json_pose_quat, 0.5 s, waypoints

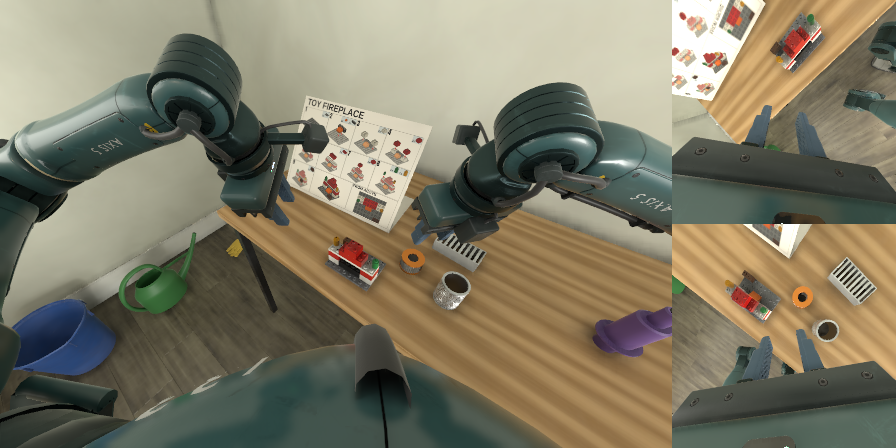R 384 -107 221, 32 11 -94, 35 -94 0, 35. L 386 138 249, 35 -10 -93, -94 -2 -35, 35. Base. Camera 109 12 502, 70 10 -71, 14 -99 0
{"right": {"position": [0.384, -0.107, 0.221], "rotation": [0.029, -0.970, -0.174, -0.170], "gripper": 0.035}, "left": {"position": [0.386, 0.138, 0.249], "rotation": [0.091, -0.694, 0.695, -0.162], "gripper": 0.035}, "base": [0.000, 0.000, 0.000]}

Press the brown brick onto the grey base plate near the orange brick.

{"right": {"position": [0.385, -0.107, 0.221]}, "left": {"position": [0.384, 0.139, 0.252], "rotation": [0.091, -0.697, 0.692, -0.161], "gripper": 0.070}}
